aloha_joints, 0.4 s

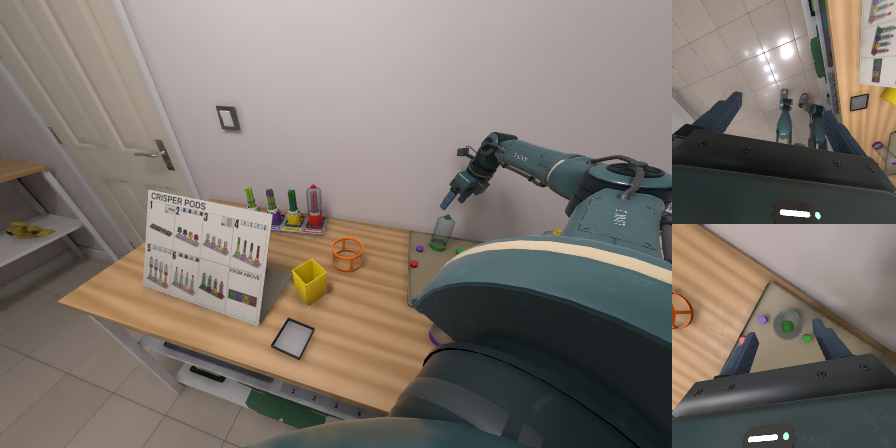R joints 61 95 -67 54 -75 70 -30, 323 -764 200, 31 -7 -95, -22 -98 0, 76. L joints 129 42 -111 89 117 -97 43, 473 236 385, 0 0 -100, 0 -100 0, 110. Torso joints 426. Base. Head -41 36. Camera 95 -58 570, 61 -53 -59, -66 -75 0
[2.244, 0.741, -1.935, 1.549, 2.051, -1.696, 0.748, 1.00, 1.067, 1.663, -1.174, 0.949, -1.317, 1.228, -0.523, 0.69, 0.426, 0.000, 0.000, 0.000, -0.716, 0.625]

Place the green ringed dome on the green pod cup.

[2.244, 0.741, -1.935, 1.549, 2.050, -1.696, 0.748, 1.00, 1.025, 1.650, -1.243, 0.935, -1.238, 1.127, -0.553, 0.69, 0.426, 0.000, 0.000, 0.000, -0.718, 0.625]
